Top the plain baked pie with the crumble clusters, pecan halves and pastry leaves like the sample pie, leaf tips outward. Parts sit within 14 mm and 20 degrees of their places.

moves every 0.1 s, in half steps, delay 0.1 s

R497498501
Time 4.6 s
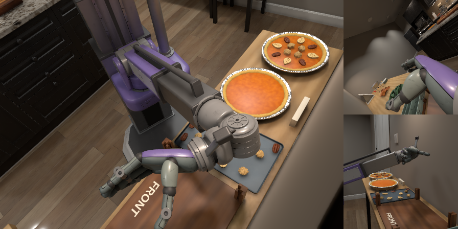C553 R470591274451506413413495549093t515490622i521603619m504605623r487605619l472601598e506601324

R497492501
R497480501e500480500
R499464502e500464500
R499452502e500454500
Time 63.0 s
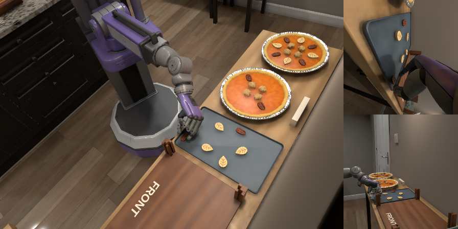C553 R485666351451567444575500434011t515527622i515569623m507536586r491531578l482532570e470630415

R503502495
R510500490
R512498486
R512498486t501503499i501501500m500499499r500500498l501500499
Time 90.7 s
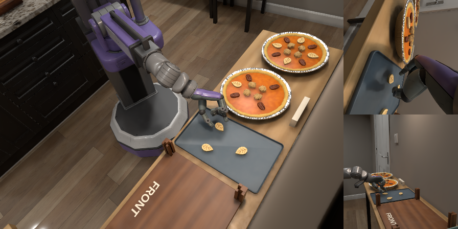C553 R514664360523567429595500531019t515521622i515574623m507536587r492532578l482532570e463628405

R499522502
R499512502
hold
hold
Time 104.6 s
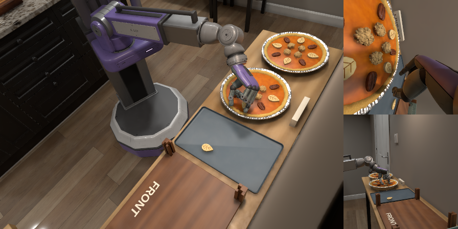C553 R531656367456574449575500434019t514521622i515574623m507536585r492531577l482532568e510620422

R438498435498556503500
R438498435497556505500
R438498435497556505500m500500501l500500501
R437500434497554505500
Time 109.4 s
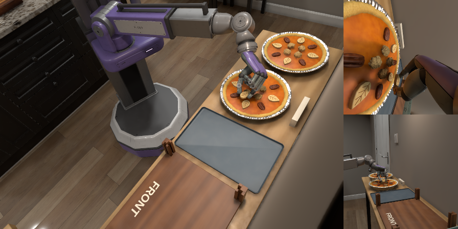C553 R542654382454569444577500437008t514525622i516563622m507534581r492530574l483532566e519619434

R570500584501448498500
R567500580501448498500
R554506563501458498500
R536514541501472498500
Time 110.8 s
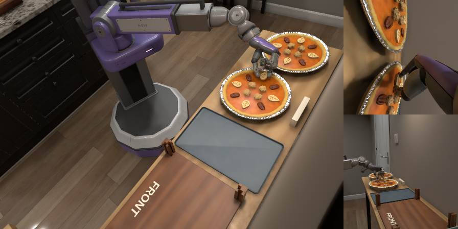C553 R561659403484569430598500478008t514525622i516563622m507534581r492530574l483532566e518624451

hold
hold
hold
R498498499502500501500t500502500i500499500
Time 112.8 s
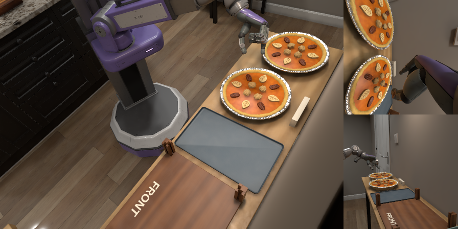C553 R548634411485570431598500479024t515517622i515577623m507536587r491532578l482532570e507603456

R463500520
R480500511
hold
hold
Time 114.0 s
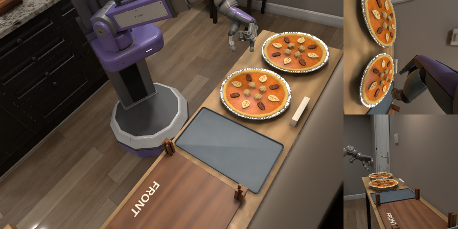C553 R542634415484570430598500478024t515518622i515577623m507536587r491532578l482532570e499604461

done
